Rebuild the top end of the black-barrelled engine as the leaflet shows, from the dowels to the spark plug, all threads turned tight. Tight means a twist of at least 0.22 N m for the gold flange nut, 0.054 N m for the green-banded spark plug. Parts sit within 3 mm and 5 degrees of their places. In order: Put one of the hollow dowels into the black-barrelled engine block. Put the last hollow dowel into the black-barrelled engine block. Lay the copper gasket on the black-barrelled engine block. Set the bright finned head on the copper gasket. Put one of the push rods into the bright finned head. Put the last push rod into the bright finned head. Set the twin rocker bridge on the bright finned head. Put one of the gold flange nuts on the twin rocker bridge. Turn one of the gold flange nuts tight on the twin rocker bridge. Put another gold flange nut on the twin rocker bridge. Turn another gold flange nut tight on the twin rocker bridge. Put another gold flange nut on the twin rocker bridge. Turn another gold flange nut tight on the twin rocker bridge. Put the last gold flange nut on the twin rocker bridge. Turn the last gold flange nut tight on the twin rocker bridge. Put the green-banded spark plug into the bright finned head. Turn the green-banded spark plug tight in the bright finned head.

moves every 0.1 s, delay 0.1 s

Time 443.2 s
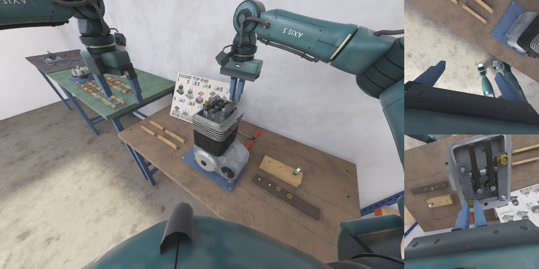C543 R528560358499600499428500570011e584519310 L438551347500600500594500465110e400501282 E493543

R499500499500559500500
R499500499500558500500
R499500500500558500500
R499500500500559500500e499493498
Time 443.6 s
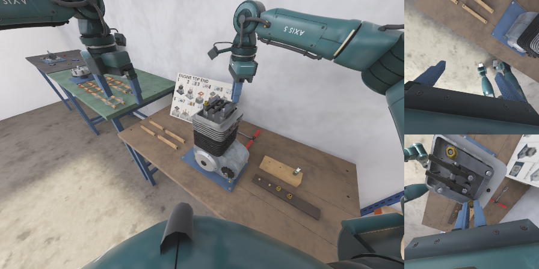C543 R528560358499600499509501600011e584516309 L438551347500600500594500465110e400501282 E493543

R498500500500558500500
R498500500500558500500
R498500501500558500500
R499500501500559500500e497492498
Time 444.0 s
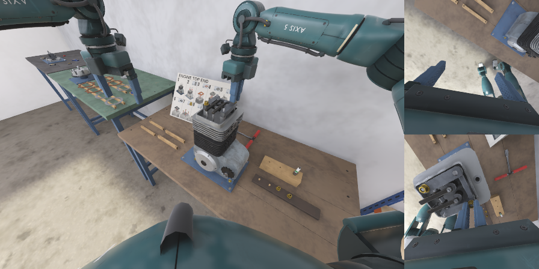C543 R528560358499600499583501555011e583514308 L438551347500600500594500465110e400501282 E493543

R499500501500559500500
R499500501500558500500
R499500501500558500500
R499500502500558500500
